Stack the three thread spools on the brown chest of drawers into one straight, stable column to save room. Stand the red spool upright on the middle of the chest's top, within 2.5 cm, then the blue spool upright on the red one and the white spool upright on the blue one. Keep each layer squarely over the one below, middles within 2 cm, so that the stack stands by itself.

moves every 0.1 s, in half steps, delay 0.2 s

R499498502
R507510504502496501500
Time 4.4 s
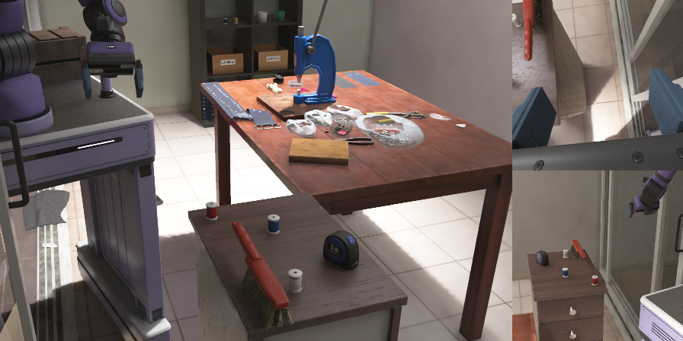C524 R430590538520568430406492465094e365472601

R523528509505490503500
R541548515507484504500
R552562520510480508500
R559572523513476509500
R559576523514476507500
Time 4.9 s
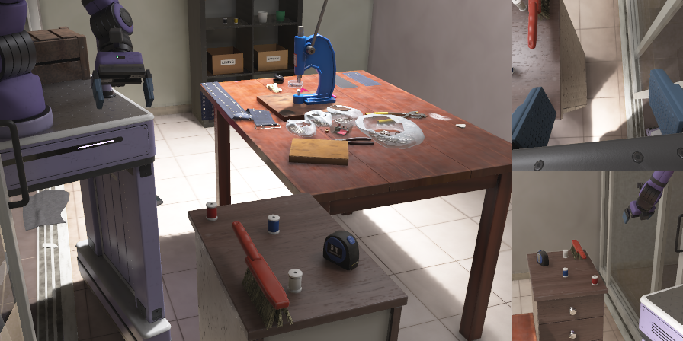C524 R437598540524572435410491457094e372474598

R559578521514476507500
R559580523514474509500
R559580523514474509500
R557580521514474507500
R555580522514474507500
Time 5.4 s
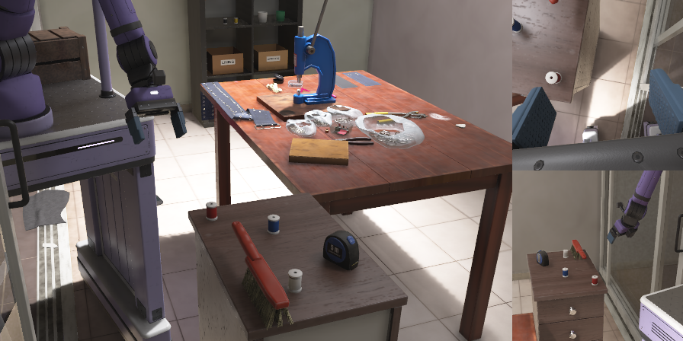C524 R453620546531582451423491436094e393484586

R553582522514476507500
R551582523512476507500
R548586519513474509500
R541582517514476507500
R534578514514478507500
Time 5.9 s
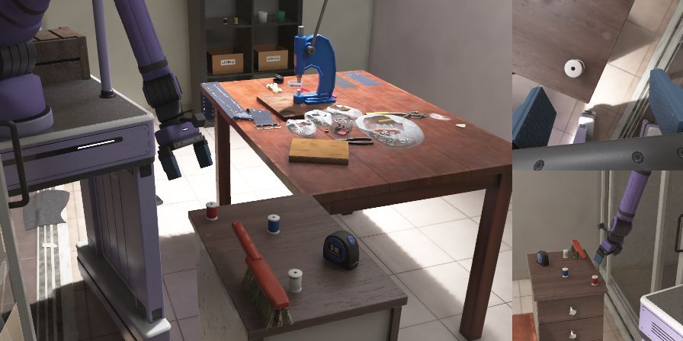C524 R468644552533589469441494419094e411500573

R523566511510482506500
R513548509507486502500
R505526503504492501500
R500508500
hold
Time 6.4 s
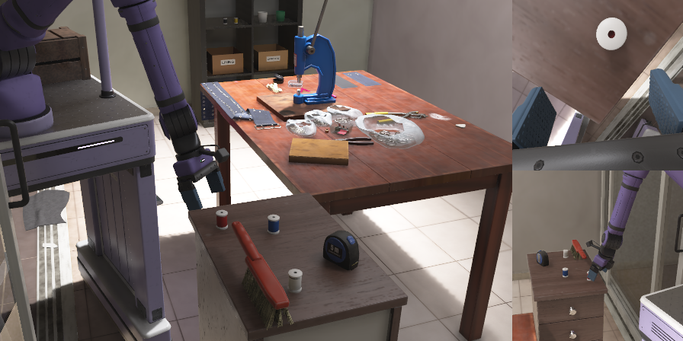C524 R475662555532593484456500410094e422517563

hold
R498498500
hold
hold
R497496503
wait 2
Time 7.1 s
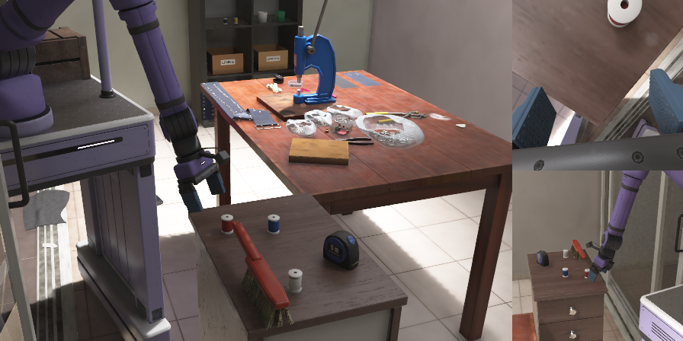C524 R475662555532593484456500410094e422518562

R501496498
R509484486
R518472471
R530464454
R538466444
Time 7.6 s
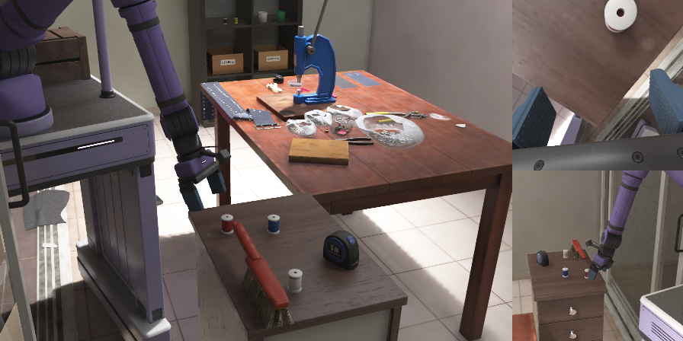C524 R476660552532593484456500410094e422517563

R538490444
R530518452
R517534469
R507530488
R500518498
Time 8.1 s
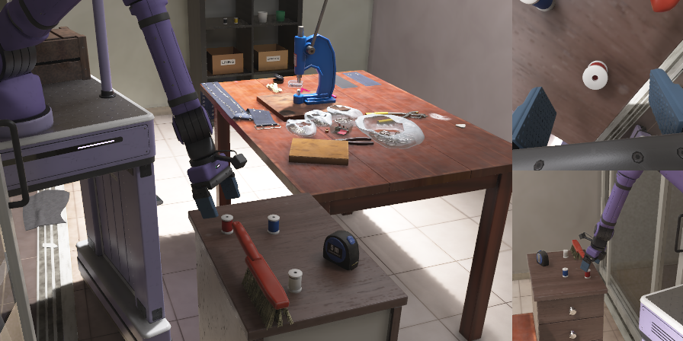C524 R486659539532593485456500410094e426518569

hold
R499498502
hold
hold
R502502501
R504504501
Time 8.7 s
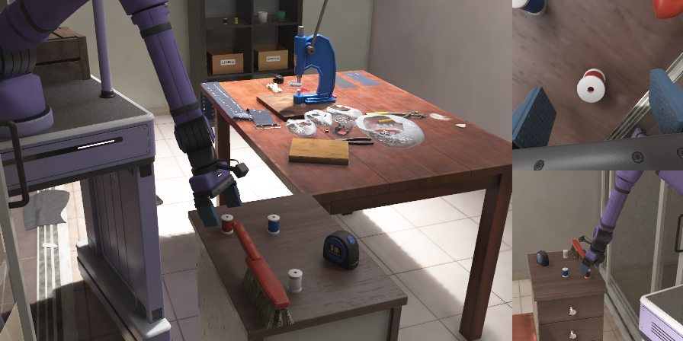C524 R486662538532593484456500410094e428522566

R507506502
R507506502
R505508503500500500464
R502508501
R504508501
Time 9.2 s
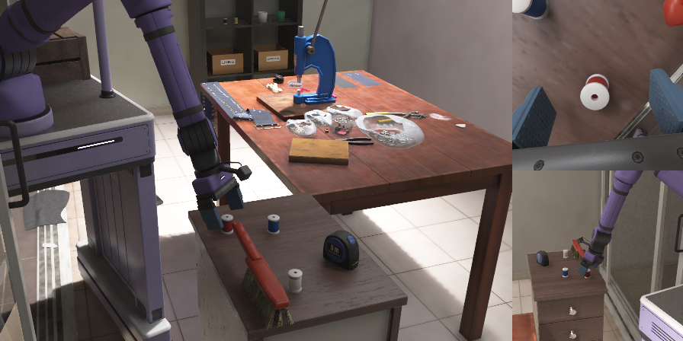C524 R488664538532593484456500410093e429524566

R504508501
R502508501
R502508500
hold
R500500502
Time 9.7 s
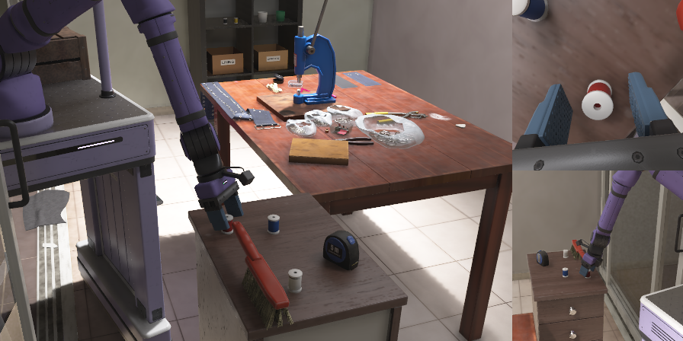C524 R489667538532593484456500410058e431527566

R499498502500500500465
hold
hold
hold
hold
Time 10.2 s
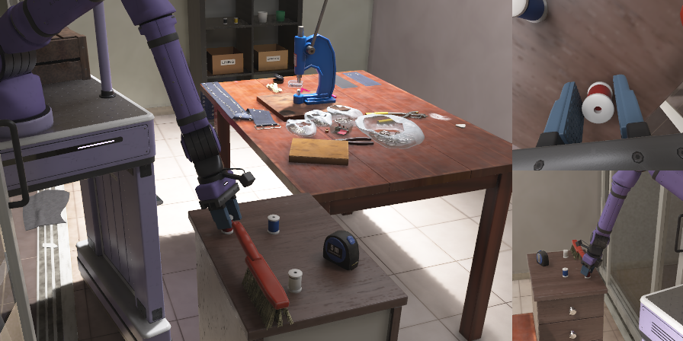C524 R489668538532593485456500410027e431527565

hold
R507478496500500500495
R520460489
R545456475e527496559
R571462460e539520561
R585476453
R591490449
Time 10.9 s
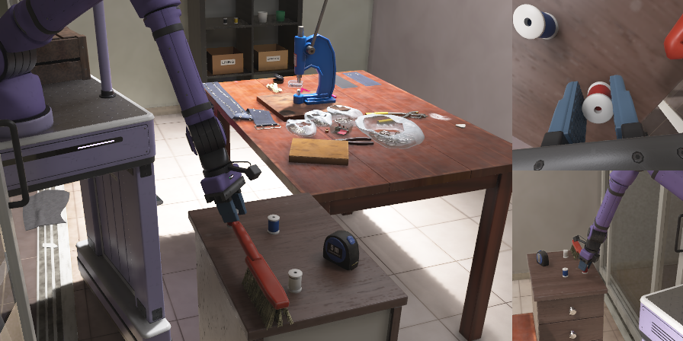C524 R495662535532594485456500410026e434526573

R585504451
R578514455
R556524466
R532526480
R512516491
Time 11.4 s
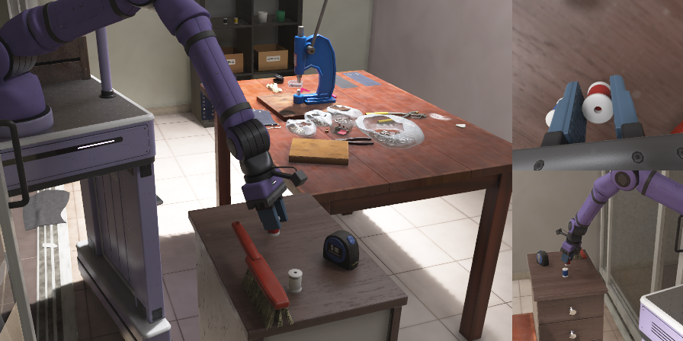C524 R518660522531594485456500410026e446543582

hold
hold
hold
hold
hold
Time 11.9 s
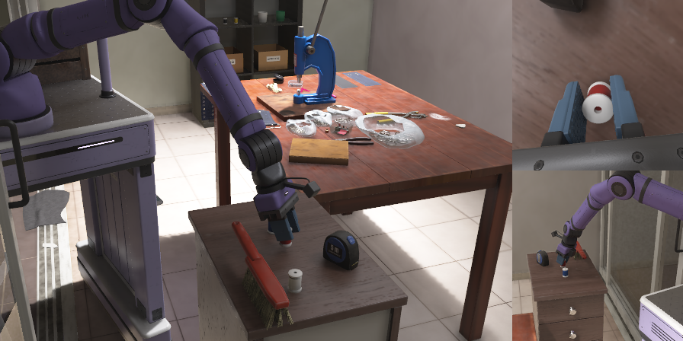C524 R522664519532594485456500410026e448549581

hold
R498496499
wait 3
R498508500
R499516502
R499516502
R498510500
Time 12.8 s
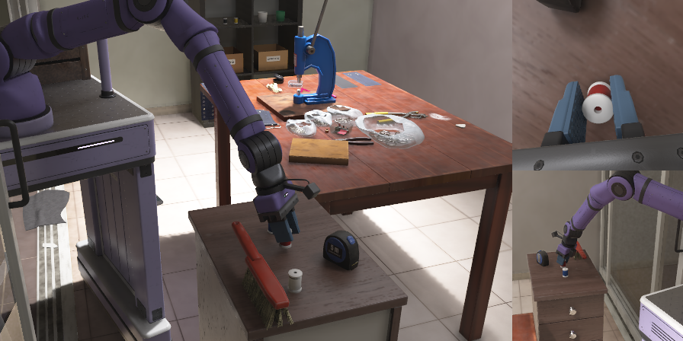C524 R522666519532594485456500410026e448550580

hold
R498500500500500500532
hold
hold
hold
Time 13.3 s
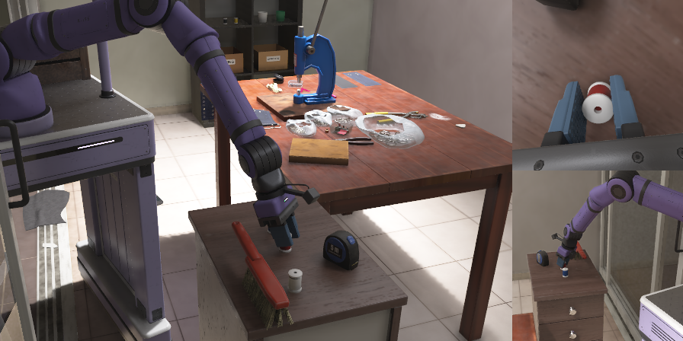C524 R522668519532594485456500410037e449552580

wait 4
R499496502
hold
hold
hold
R499476502
R498454507
R492440527500500498500
R487444550
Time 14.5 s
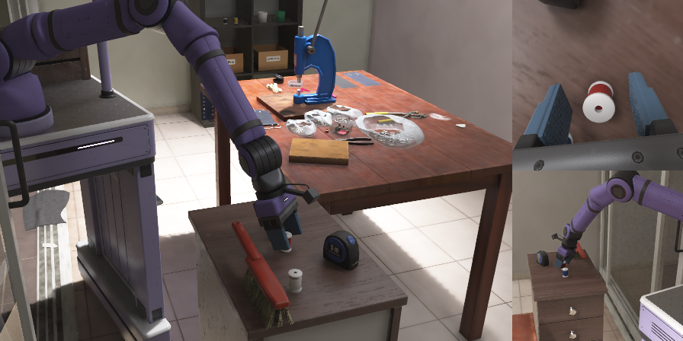C524 R522666519532594485456500410058e449551580

R484466572500498498500
R480496579e491462533
R483520560498500499500e498486517
R491528533
R495520514
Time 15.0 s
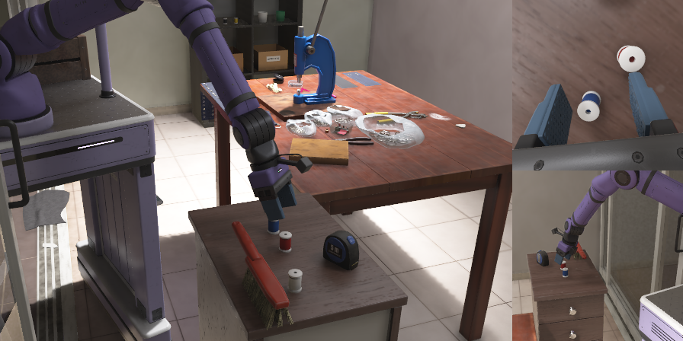C524 R519657533533593484457500410058e445537589

hold
hold
R498498500
hold
R496502501
R496506501
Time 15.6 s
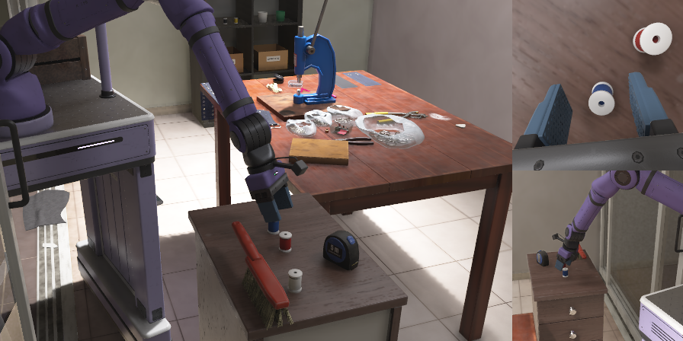C524 R518661538534593483457500410058e446538590

R494508501
R495508503
R495508503
R496508501
R496508501
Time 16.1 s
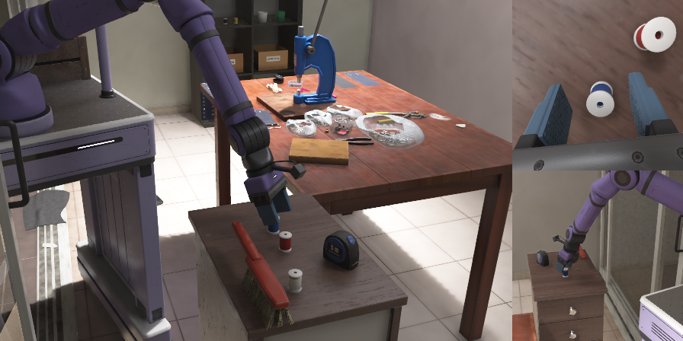C524 R517664538534593483457500410058e446538589

R496508501
R496508501
R496510501
R497510503
hold
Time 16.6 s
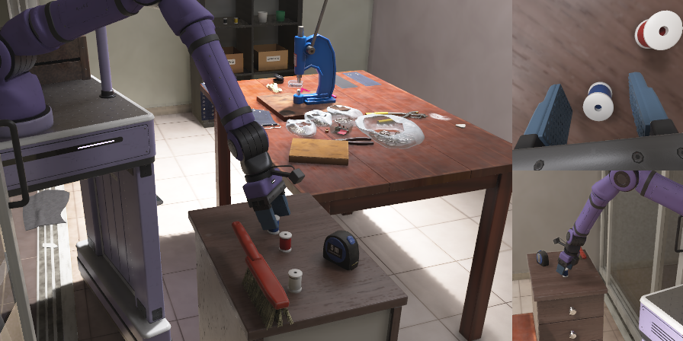C524 R516666538534593484457500410058e446540587

hold
R498498500500500500464
hold
hold
hold
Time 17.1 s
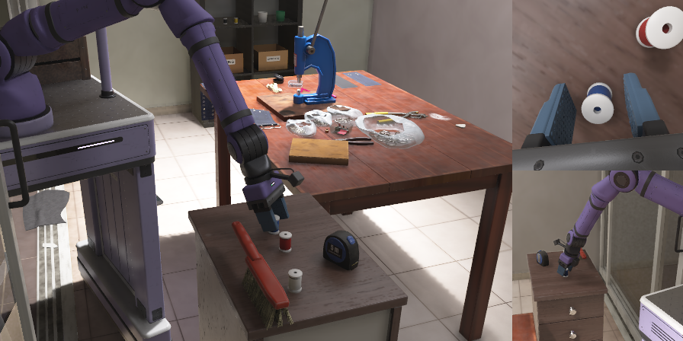C524 R516668538534593483457500410039e447541587

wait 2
R501476498500500500495
R503456489
R507442470
R512440448
R519448434
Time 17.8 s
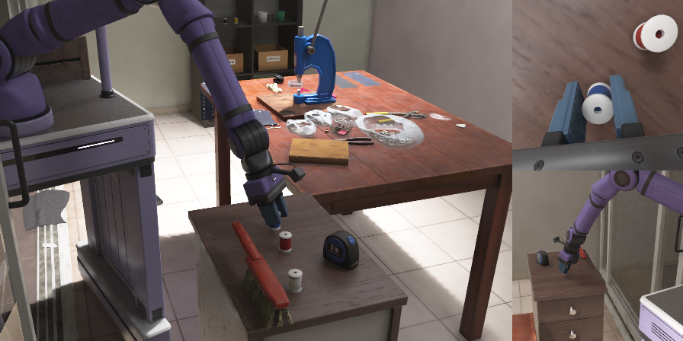C524 R517663537534593484457500410027e446539588

R521466431
R515488443
R510502463
R504506483
hold
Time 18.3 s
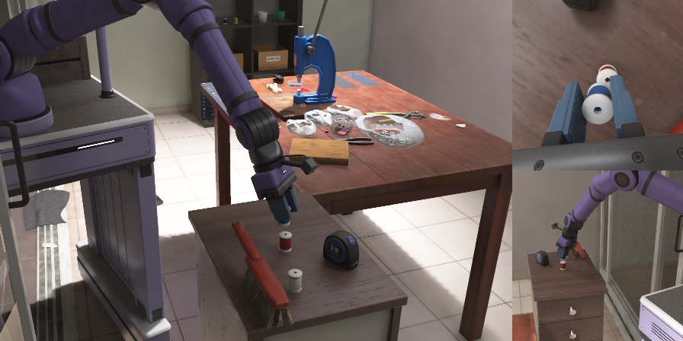C524 R522653521533593484457500410027e446540584

hold
hold
R498506500
R498516500
R498516500
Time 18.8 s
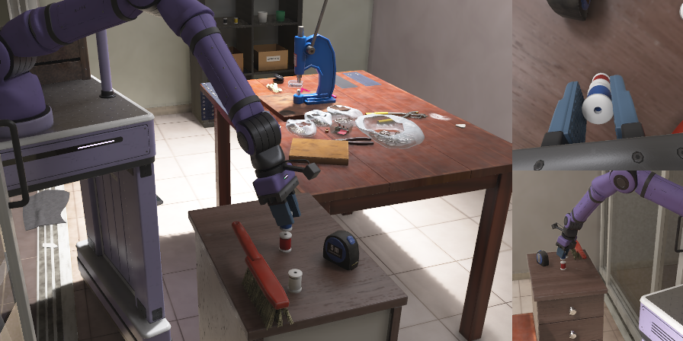C524 R522655519533593483457500410027e446542582

R498510500
hold
R499500502502500500531
hold
hold
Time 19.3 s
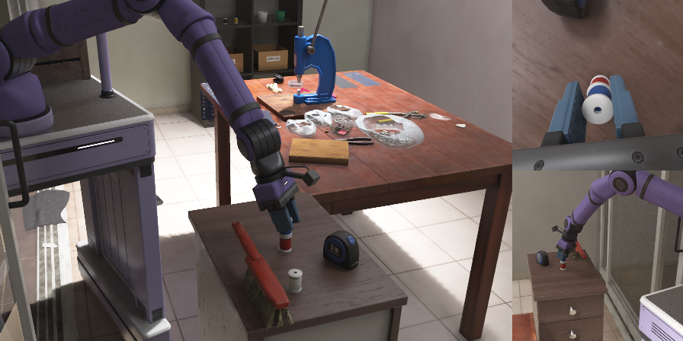C524 R522658519533593484457500410029e447545581

hold
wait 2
R498476500
R499452496500502500500e491472504
R500434484500506500500
R500432465500510502500
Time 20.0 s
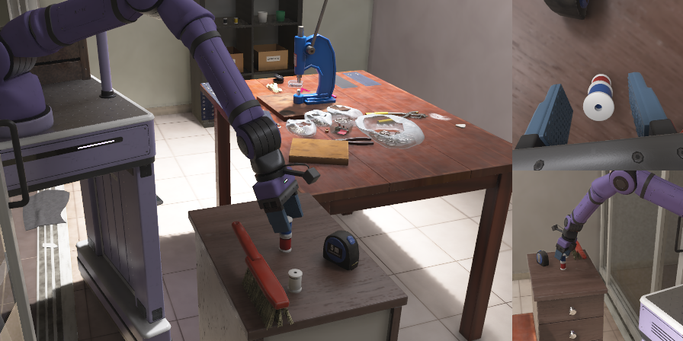C524 R522655519534593484457500410058e446544581

R501462436500512502500
R504504413500512502482
R503534401503514503500
R504542404503514503500
R503548411500512502500
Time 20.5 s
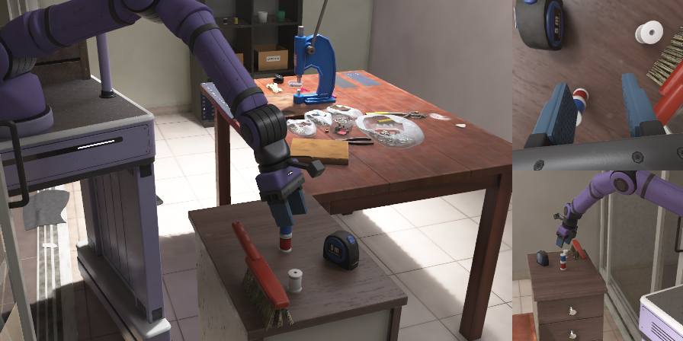C524 R523647503530594482448500415040e446545578

R502548423500510500500
R501540444500510500500
R500532465500508500500
R500518484
hold
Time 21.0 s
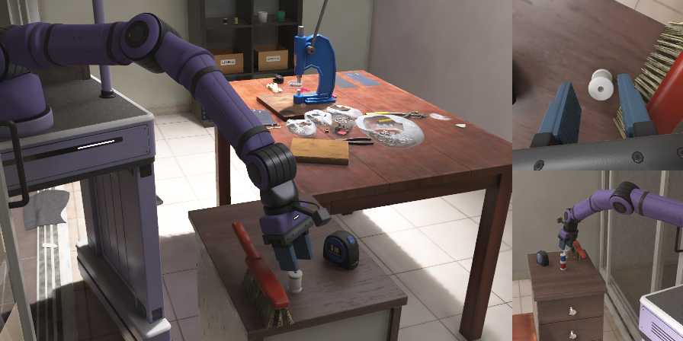C524 R525660483526595480439500421040e446569563

hold
hold
hold
R499500502
R499506504
R499508506
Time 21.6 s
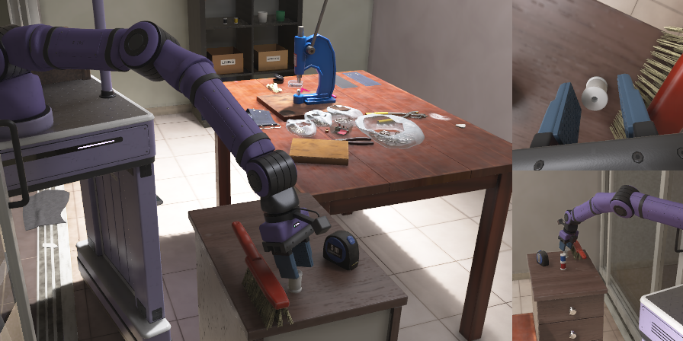C524 R525661481526594480438500421040e446573561

R501508506
R501508504
R499508502
R499508502
R499510502
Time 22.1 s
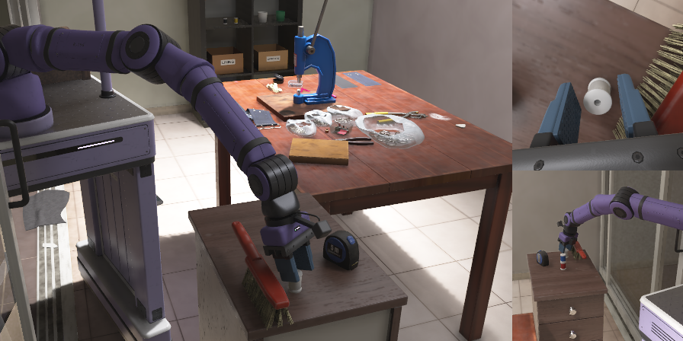C524 R525664482526594480439500421040e446575561

R499508502
hold
hold
R499496502500500500483
hold
